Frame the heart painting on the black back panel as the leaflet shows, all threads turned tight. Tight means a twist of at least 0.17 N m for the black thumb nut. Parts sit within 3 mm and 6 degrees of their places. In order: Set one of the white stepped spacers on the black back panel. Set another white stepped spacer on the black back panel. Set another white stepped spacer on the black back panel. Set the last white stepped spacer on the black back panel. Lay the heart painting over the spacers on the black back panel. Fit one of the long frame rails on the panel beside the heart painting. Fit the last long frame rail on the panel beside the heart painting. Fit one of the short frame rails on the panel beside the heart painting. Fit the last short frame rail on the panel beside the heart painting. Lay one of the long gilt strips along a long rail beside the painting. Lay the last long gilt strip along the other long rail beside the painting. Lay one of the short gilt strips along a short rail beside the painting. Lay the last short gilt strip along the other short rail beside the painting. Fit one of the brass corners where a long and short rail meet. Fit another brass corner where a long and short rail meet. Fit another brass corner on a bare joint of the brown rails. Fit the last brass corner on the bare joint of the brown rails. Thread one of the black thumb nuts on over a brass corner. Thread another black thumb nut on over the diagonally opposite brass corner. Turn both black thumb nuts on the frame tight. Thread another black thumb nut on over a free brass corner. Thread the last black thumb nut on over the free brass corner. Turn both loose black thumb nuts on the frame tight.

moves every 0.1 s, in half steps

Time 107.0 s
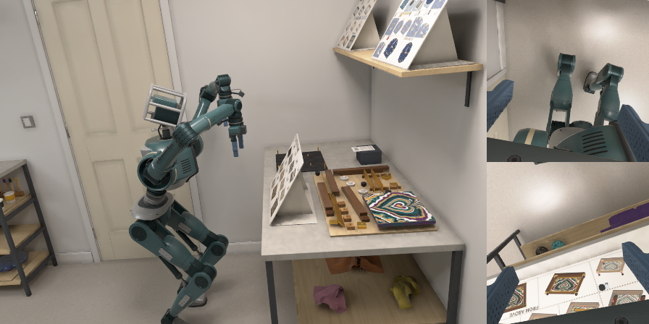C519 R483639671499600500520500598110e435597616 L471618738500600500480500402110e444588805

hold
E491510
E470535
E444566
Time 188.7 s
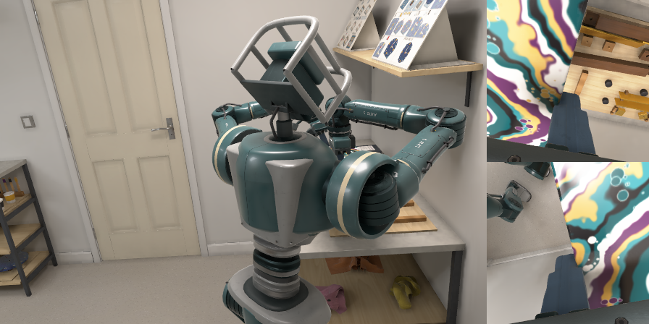C519 R567620529500600500507500600000e617573475 L571620593535594498507500600000e477580594

B492506500
B492507500
B492507501
B492506501
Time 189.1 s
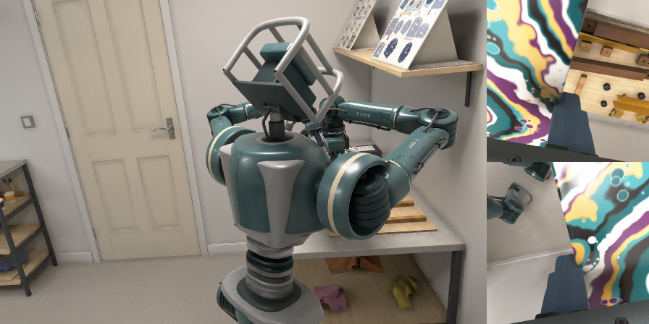C519 R562620530500600500507500600000e612573475 L567620593535594498507500600000e472580594

B492506500
B492506500
B493505500
B494504500
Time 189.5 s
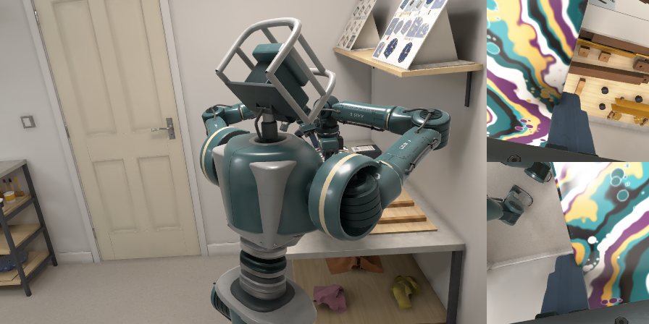C519 R558620530500600500507500600000e608573475 L562620593535594498507500600000e468580594

B494504500
B495505501
B495504501
B496503500
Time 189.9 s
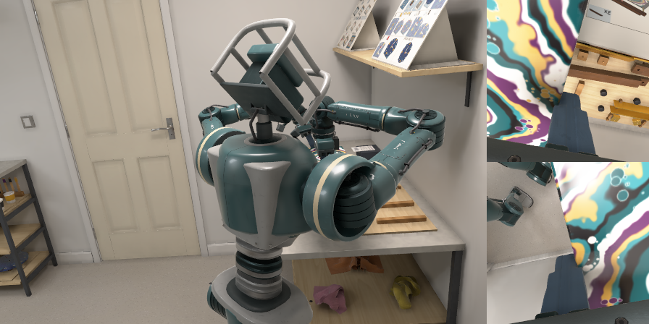C519 R555620530500600500506500600000e605573475 L559620593535594498507500600000e465580594

B496503500
B497503500
B497502500
hold
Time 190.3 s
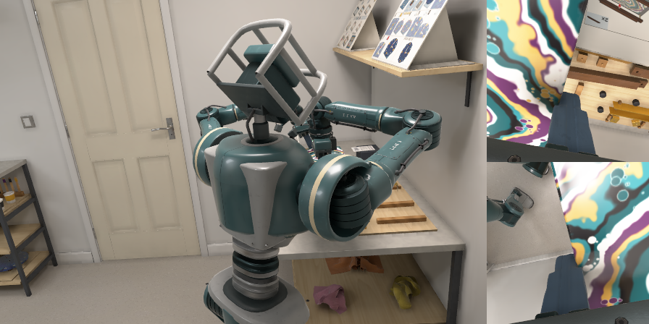C519 R553620530500600500506500600000e604573475 L558620593535594498507500600000e463580594

hold
B500500500
B499501500
hold
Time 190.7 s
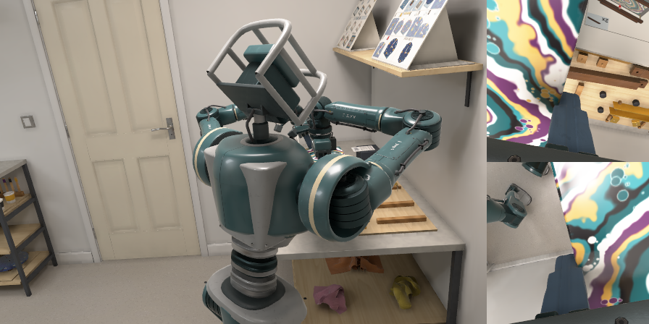C519 R553620530500600500506500600000e603573475 L558620593535594498507500600000e463580594

B498502500
B497502500
B496503500
B496503500
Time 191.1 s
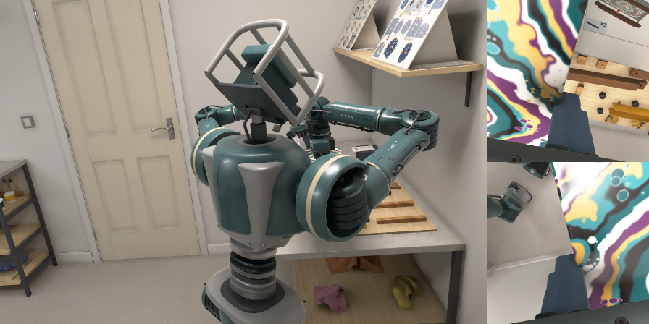C519 R551620530500600500506500600000e602573475 L556620593535594498507500600000e462580594

B495504500
B494504501
B494505501
B493505500
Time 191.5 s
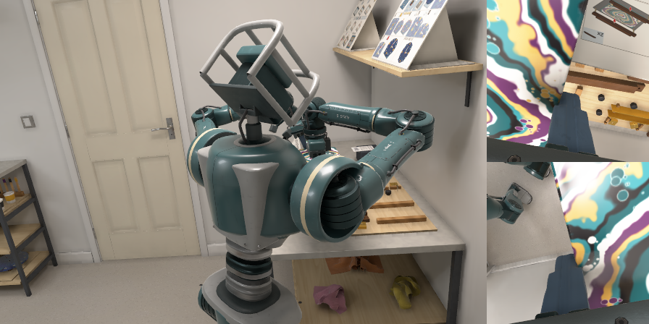C519 R548620530500600500506500600000e599573476 L553620593535594498506500600000e459580593

B493506500
B492506500
B492506501
B492506500
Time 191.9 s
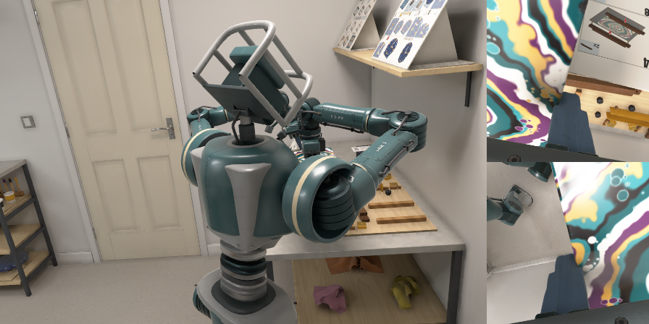C519 R544620530500600500506500600000e595573476 L549620593535594498506500600000e454580593

B492507500
B491507500
B491507501
B491507501
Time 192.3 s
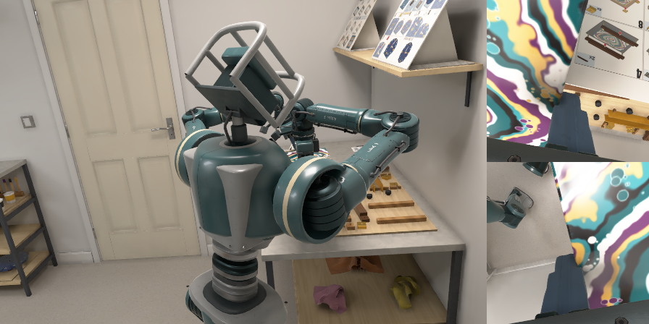C519 R539620530500600500506500600000e590573476 L544620593535594498506500600000e450580593

B491507500
B492506500
B492506500
B492506501
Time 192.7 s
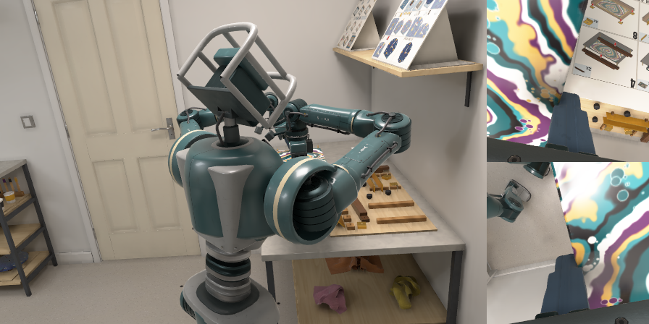C519 R535620530500600500506500600000e586573476 L539620593535594498506500600000e445580593

B493506501
B493505500
B494505500
B494504500
